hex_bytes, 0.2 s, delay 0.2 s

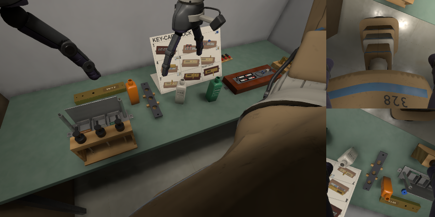R 60 255 383, 0 100 0, -73 0 -68, 126, tips 0 -74 146, 0 74 147. L -163 146 139, 0 100 0, 73 0 68, 126, tips 0 75 146, 0 -74 147. Base. Head -43 51. Camera 630, 0 78 62, 100 0 0

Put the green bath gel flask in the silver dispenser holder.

80280D7FC8008008000008008008008008008007FE7F27FF800800800000800800800800800800819593773800800
